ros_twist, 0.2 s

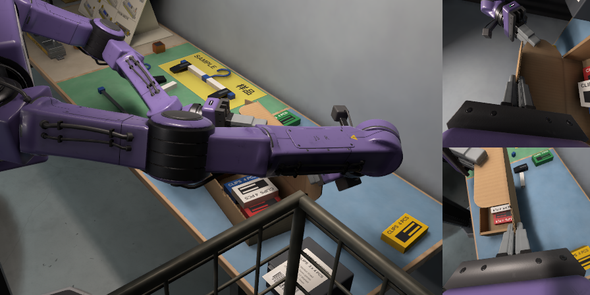R 619 -303 965, -6 64 -76, 100 10 0, 6. L 558 -164 1005, 81 -59 3, 4 0 -100, 6. Base. Camera 149 -969 1632, 29 74 -60, 93 -36 1

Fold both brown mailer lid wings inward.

right_twist: {linear: {x: 0.000, y: 0.000, z: 0.000}, angular: {x: 0.00, y: 0.00, z: 0.00}}
right_gripper: {position: 0.006}
left_twist: {linear: {x: 0.005, y: 0.000, z: 0.035}, angular: {x: -0.08, y: 0.70, z: -0.04}}
left_gripper: {position: 0.006}
cmd_vel: {linear: {x: 0.000, y: 0.000}, angular: {z: 0.00}}
